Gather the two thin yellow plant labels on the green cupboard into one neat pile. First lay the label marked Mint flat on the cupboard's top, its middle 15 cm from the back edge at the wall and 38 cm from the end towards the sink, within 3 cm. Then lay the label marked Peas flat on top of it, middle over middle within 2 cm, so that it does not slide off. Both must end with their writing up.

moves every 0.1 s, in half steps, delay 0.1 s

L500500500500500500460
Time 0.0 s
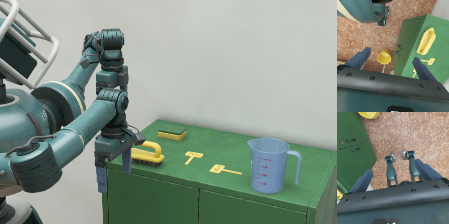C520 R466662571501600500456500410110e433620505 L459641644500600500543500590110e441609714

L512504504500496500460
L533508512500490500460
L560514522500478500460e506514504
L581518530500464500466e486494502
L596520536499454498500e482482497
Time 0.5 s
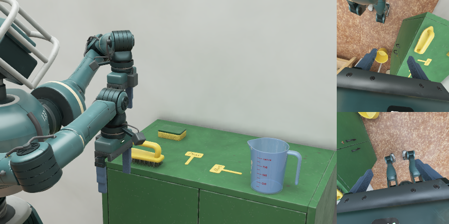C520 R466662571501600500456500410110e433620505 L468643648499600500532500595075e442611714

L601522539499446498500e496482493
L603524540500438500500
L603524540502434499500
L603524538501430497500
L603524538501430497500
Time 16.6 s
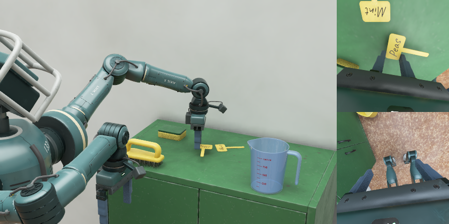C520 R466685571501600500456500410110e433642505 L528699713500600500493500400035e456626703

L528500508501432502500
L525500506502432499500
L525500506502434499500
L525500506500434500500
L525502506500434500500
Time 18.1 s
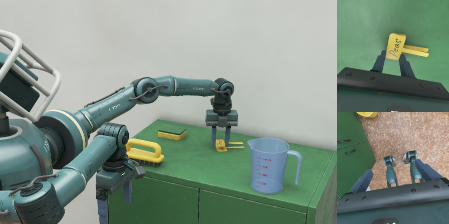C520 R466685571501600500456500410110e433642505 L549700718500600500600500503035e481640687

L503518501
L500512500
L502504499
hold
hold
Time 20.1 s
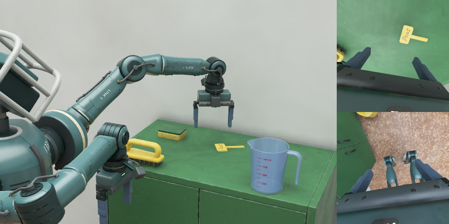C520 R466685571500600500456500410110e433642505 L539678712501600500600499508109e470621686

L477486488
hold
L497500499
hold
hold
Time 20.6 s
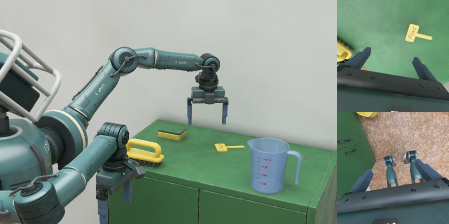C520 R466685571500600500456500410110e433642505 L535675710501600500600499508109e463614687

hold
hold
hold
hold
hold
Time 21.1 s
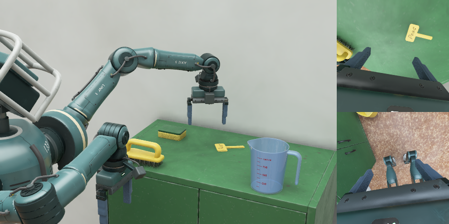C520 R466685571501600500456500410110e433642505 L535675710501600500600499508109e463614687

done
